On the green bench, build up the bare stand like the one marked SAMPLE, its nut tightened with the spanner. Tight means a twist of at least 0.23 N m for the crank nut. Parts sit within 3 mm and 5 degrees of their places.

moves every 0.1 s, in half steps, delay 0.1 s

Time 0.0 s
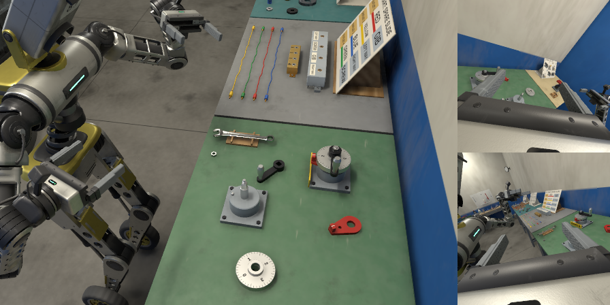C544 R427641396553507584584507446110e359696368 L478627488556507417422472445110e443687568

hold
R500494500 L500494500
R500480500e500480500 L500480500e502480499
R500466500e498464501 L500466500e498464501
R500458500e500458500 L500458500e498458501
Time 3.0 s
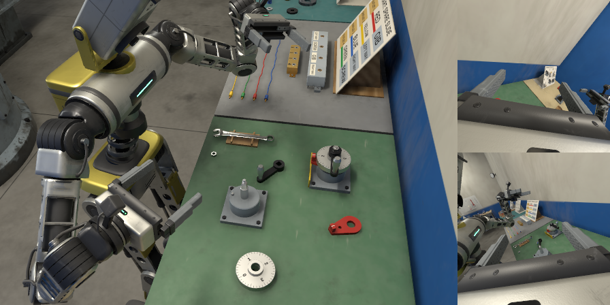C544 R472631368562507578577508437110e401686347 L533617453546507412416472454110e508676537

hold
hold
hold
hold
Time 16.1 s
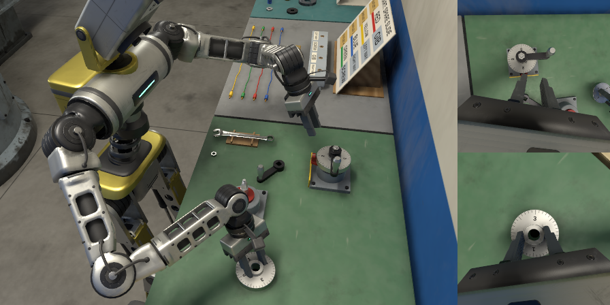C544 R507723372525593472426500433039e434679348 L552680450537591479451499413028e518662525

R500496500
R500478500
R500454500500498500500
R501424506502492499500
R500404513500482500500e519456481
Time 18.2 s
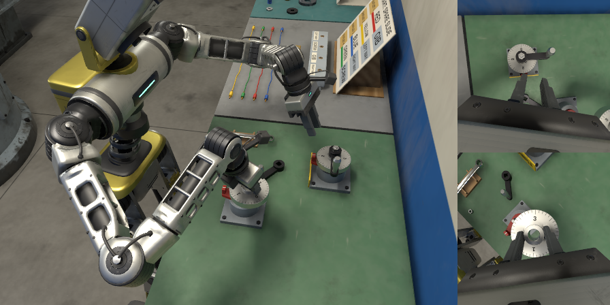C544 R505685409524593528576500435040e446661344 L552680450537591479451499413028e518662525

R490482546502438499500
R491488543499438498500
R490508541499442498500
R492526536500450500500
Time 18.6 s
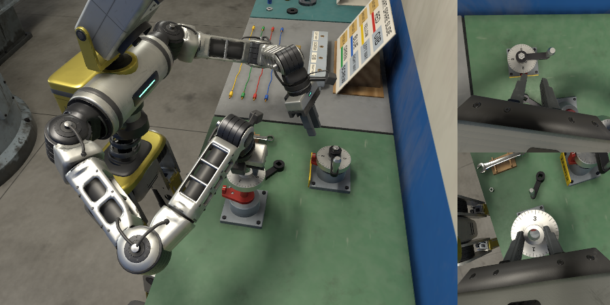C544 R503682419508593537598500478040e454659350 L552680450537591479451499413028e518662525

R494536523502468499500
R498534510502486499500
R498520501500496500500
R499506498
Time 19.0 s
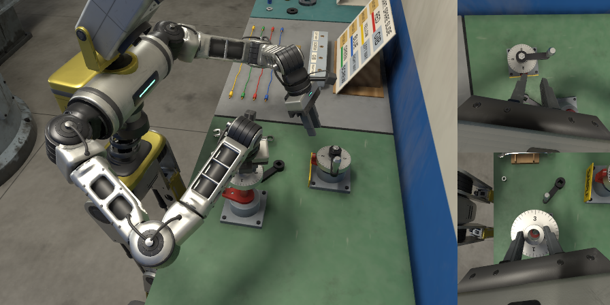C544 R502689425499592538600500504040e457663354 L552680450537591479451499413028e518662525

hold
hold
hold
R500508500
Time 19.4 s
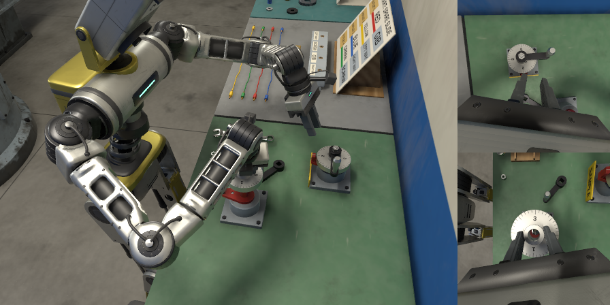C544 R502690425499593538600500504040e457663354 L552680450537591479451499413028e518662525

R500518500498498501500
R500522500
R500522500
R500524500
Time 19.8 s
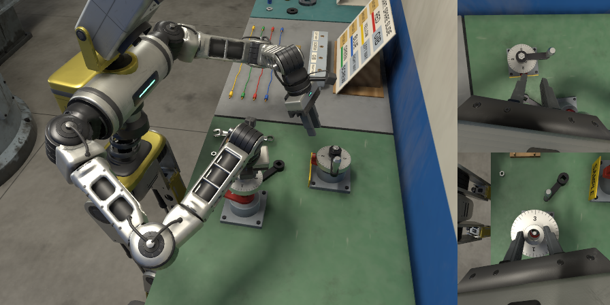C544 R502695425498593537600500505040e456665354 L552680450537591479451499413028e518662525

R500522500
R500522500
R500522500
R497522499
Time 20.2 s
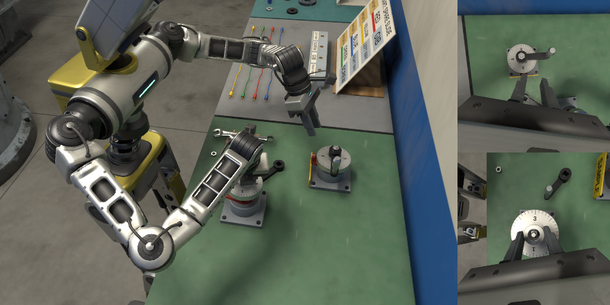C544 R502700425498593537600500505040e455667354 L552680450537591479451499413028e518662525

R499524498
R500522500
R500518500
R500516500
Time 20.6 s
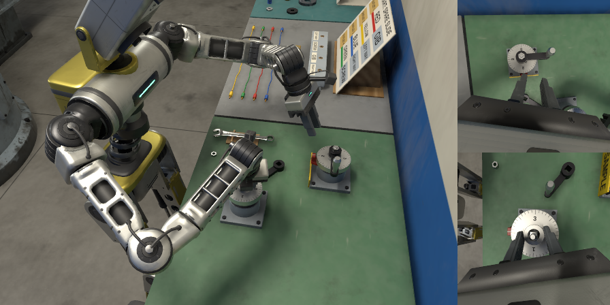C544 R502705425498593537600500505040e453669354 L552680450537591479451499413028e518662525

R500514500
hold
hold
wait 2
R500500500500500500518
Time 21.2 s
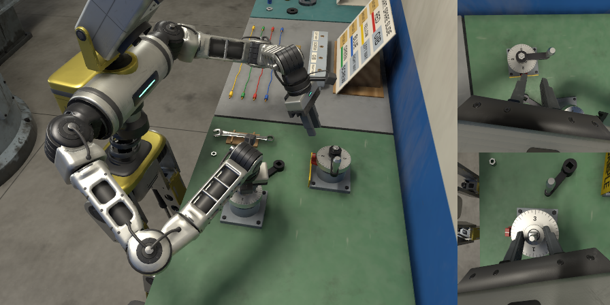C544 R502707425498593537600500505040e453670354 L552680450537591479451499413028e518662525

hold
hold
hold
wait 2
R499482498500502500500
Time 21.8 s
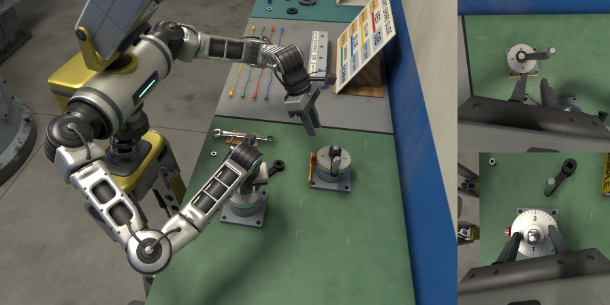C544 R502707425498593537600500505058e453670354 L552680450537591479451499413028e518662525

R500462496500506500500
R498450483500524500500
R498450470500542500500
R498460461500552500500
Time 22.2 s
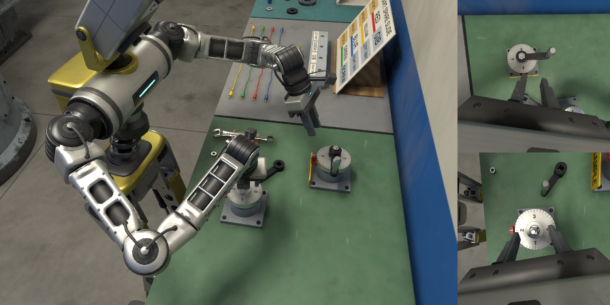C544 R502698421505593537599500487058e451666351 L552680450537591479451499413028e518662525

R497472456501558502500
R497478454501560502500
R497480454500558500500
R497480454500558500500
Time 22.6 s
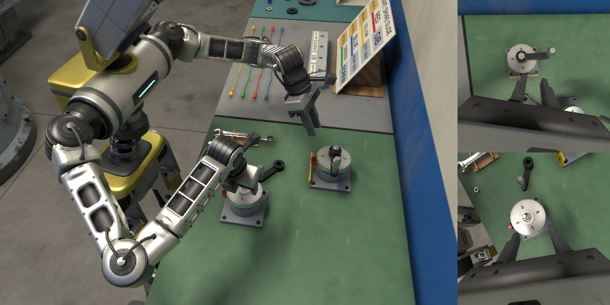C544 R501692411520593531584500445058e443664344 L552680450536591479451499413028e518662525

R497480454500560500500
R496478453500560500500
R496478453500558500500
R496478453500558500500
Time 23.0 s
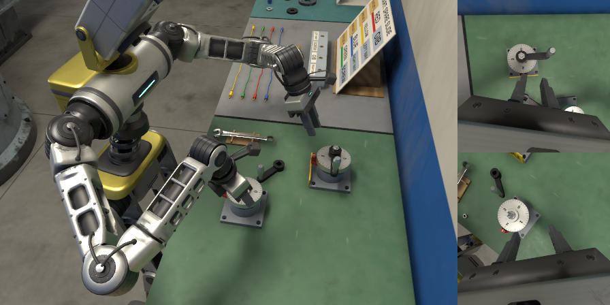C544 R500688402531593521556500417058e438662341 L552680450537591479451499413028e518662525

R493480452500560500500
R493478452500560500500
R493478452500558500500
R494480454500556500500
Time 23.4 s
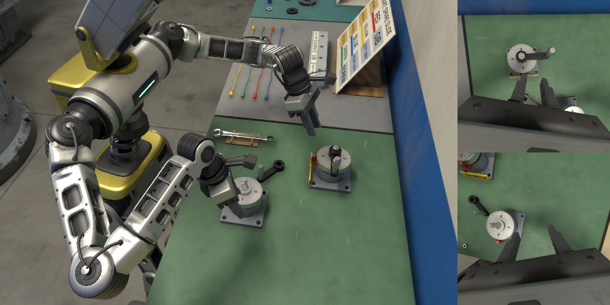C544 R498683390538593503508500400058e434659338 L552680450537591479451499413028e518662525

R494482458500552500500
R493486470500538500500e501484497
R496492479498524501500e498476492
R499496489498512501500
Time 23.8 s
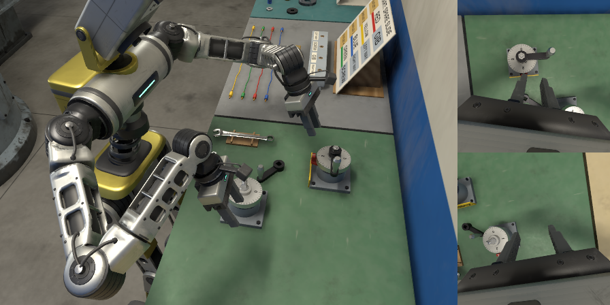C544 R497679383537592491478500402058e433655336 L552680450537591479451499413028e519663525

R498498496500504500500
hold
R500500500
B499500500
B492500500
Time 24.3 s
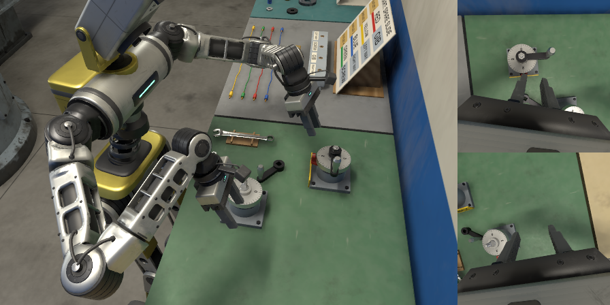C544 R497679382537592491476500403058e433654336 L552680450537591479451499413028e519662525

B479500500
B464500500
B452500501
B445500501
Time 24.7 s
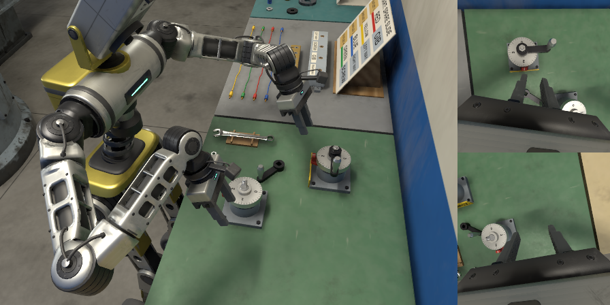C544 R487679387537593491476500403058e420654342 L542680455536591479451499413028e505662531

B442500501
B444500500
B450500500
B460500501
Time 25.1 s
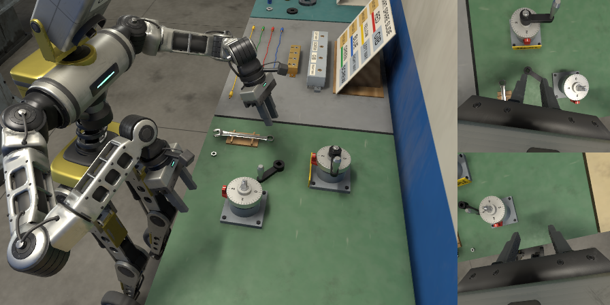C544 R463679397537592491476500403058e397654351 L518679465537591479451499413028e482662540

B472500501
B487500500
hold
hold
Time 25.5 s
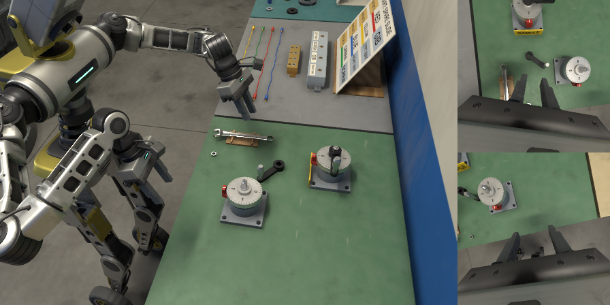C544 R453679401537592491477500403058e390654354 L508679469537590479452499413028e475663543

hold
hold
hold
hold
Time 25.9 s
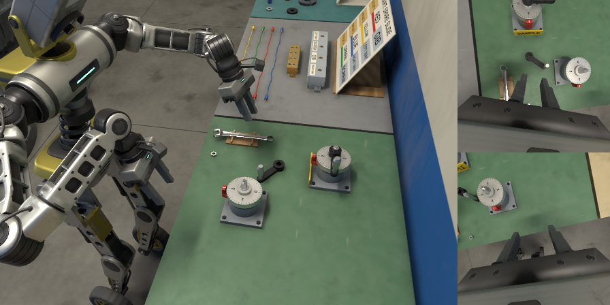C544 R454679400537592491477500403058e391654354 L509679469537591479452499413028e475662543

L512514496500506500530
L525530492500512500500
L541550488500520500500
L553564481499528498500
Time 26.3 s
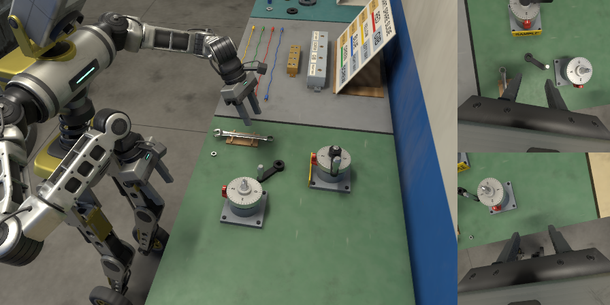C544 R454679400537592491477500403058e391654354 L512683468536591477448499415058e475663543

L560574480499530498500
L560576480499530498500
L553574484499528498500
L543568487499522498500
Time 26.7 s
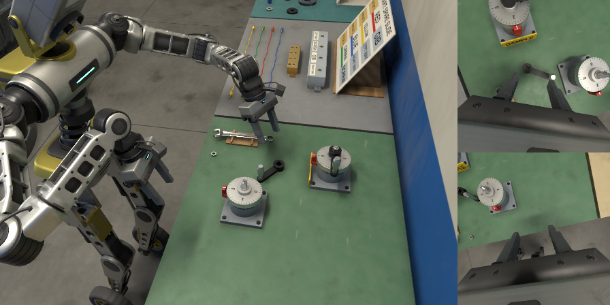C544 R454679400537592491477500403058e390654354 L526700463529590469429499430058e474668540

L528554490499514498500
L513538495499508498500
L504520498
hold
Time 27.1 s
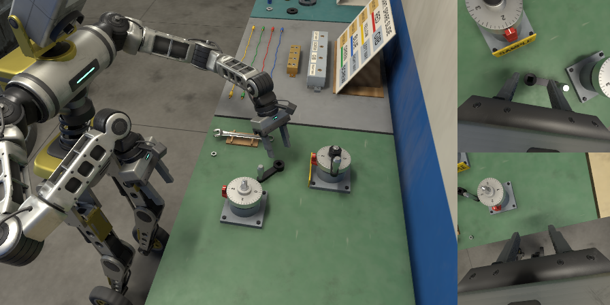C544 R454679400537592491477500403058e391654354 L531710461527590466422500437058e473670537

hold
hold
hold
L503518501
L504536500
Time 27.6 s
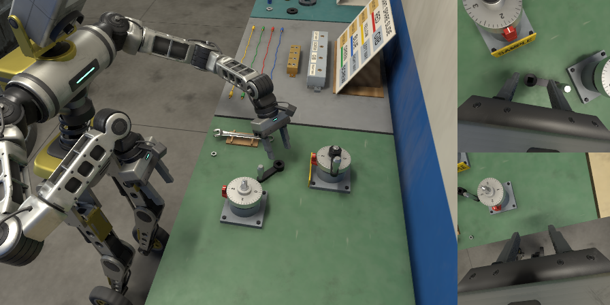C544 R454679400537592491477500403058e390654354 L531711461527590466422500437058e473670537

L504546498
L503546501
L501542502
L500532500
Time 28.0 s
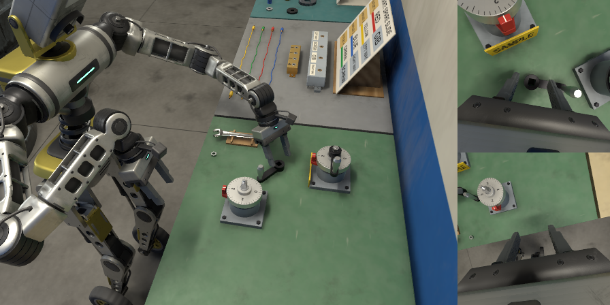C544 R454679400537592491477500403058e390654354 L532721461527590466422500437058e472674536

L500518500
hold
L500500500
hold
L500500500500500500460
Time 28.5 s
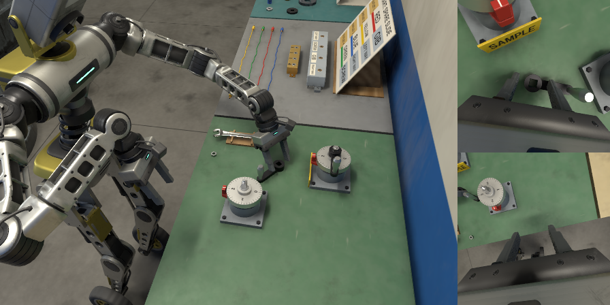C544 R454679400537592491477500403058e390654354 L532725461527590466422500437058e471675536

L500500500500500500460
L500500500500500500460
L500500500500500500490
L500496500500500500490
L500478500500500500490
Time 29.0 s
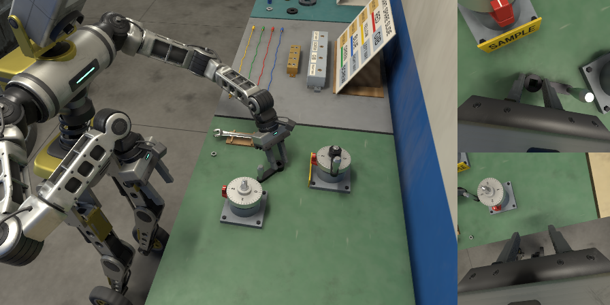C544 R454679400537592491477500403058e390654354 L532725461527590466422500437036e471675536

L499452498
L498420496497498499500
L498398496
L490390485500492500500
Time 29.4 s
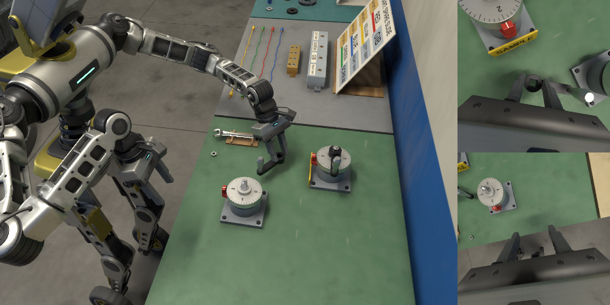C544 R454679400537592491477500403058e390654354 L531709461528590466423500437036e474670537

L477394469500484500500
L464410449498474501500
L454428434498466501500
L443448421500462500500
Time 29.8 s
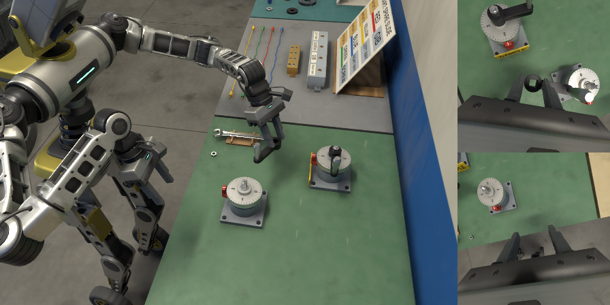C544 R454679400537592491477500403058e391654354 L526692453533590471433500426036e477664532

L439462417500458500500
L436470416498458501500
L437478418498458501500e492474407
L443498426498462501500e491468421
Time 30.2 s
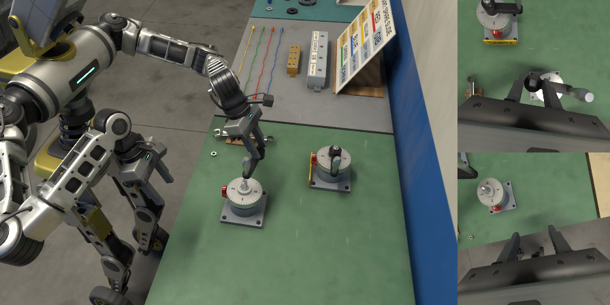C544 R454679400537592491477500403058e391654354 L512684435540590482459500409036e477660513

L454522438497470499500e486482435
L473536465498482501500
L488536486498492501500
L496520497
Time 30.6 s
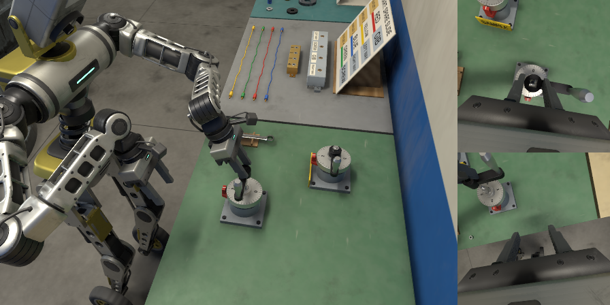C544 R454679400537592491477500403058e391654354 L504689424543590491478501402036e474657499

hold
L500498500
hold
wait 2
L500508500498500501500
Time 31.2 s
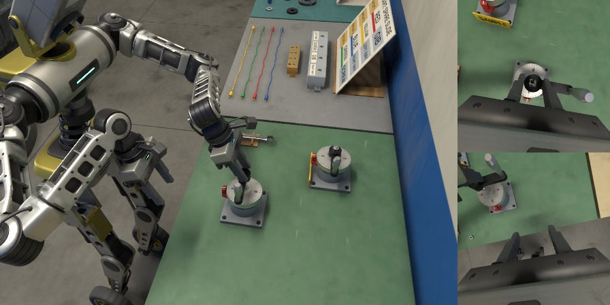C544 R454679400537592491477500403058e391654354 L503691423543590491478500402036e474658499

L500520500
L500524500498498501500
L500522500
L497522499
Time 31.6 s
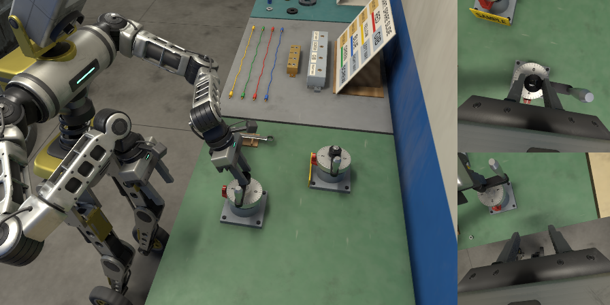C544 R454679400537592491477500403058e391654354 L504696423542590491479499402036e473661499

L498520501
L500518500
L500514500
hold
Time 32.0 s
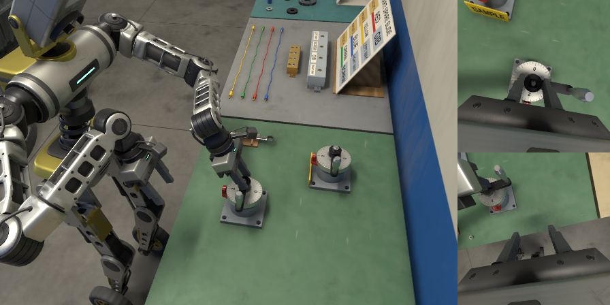C544 R454679400537592491477500403058e390654354 L503701423542590490479499402036e473663500

L500500500
hold
hold
L500500500500500500518
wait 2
